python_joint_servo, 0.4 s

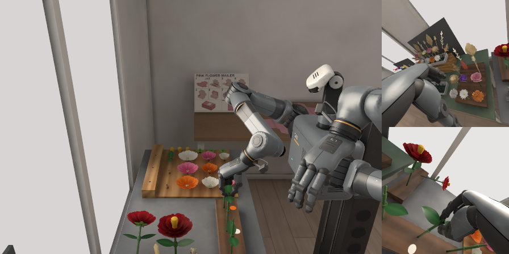R joints 113 27 -82 115 77 -93 120, 431 151 225, 0 0 -100, 99 -14 0, 0, tips 17 35 124, 24 58 125, 6 45 63, -14 43 56. L joints 106 135 -58 103 -84 107 -155, 299 478 472, 1 0 -100, -82 -58 -1, 96, tips 17 13 122, 29 -106 123, 6 -107 125, -18 -107 121. Torso joints 582. Base. Camera 594 1067 910, -3 -91 -42, -100 4 -1
right.servo_j([1.966, 0.464, -1.428, 2.009, 1.348, -1.617, 2.095])
right.gripper.move(0.000)
right.move_thumb(0.017, 0.035, 0.124)
right.move_index(0.024, 0.058, 0.125)
right.move_middle(0.006, 0.045, 0.063)
right.move_ring(-0.014, 0.043, 0.056)
left.servo_j([1.857, 2.362, -1.005, 1.801, -1.475, 1.868, -2.702])
left.gripper.move(0.096)
left.move_thumb(0.017, 0.013, 0.122)
left.move_index(0.029, -0.106, 0.123)
left.move_middle(0.006, -0.107, 0.125)
left.move_ring(-0.018, -0.107, 0.121)
torso.move(0.582)
base.move(0.000, 0.000, 0.000)

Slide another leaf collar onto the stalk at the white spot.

right.servo_j([1.953, 0.458, -1.444, 2.014, 1.330, -1.609, 2.108])
right.move_thumb(0.020, 0.045, 0.120)
right.move_index(0.023, 0.047, 0.122)
right.move_ring(-0.013, 0.043, 0.056)
left.servo_j([1.856, 2.361, -1.006, 1.800, -1.475, 1.867, -2.702])
